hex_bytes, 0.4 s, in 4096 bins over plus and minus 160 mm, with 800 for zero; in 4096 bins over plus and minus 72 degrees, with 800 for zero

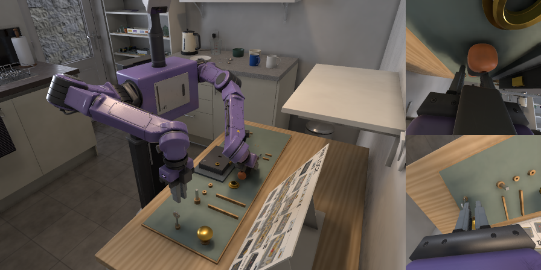R -87 562 603, 0 100 0, 67 0 75, 13. L 177 648 869, 38 73 56, -83 0 56, 37. Base. Camera 679, -1 50 87, 100 3 0

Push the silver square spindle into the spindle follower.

88FAF3870807804722C1254092876B8058C87FD9A1800800800
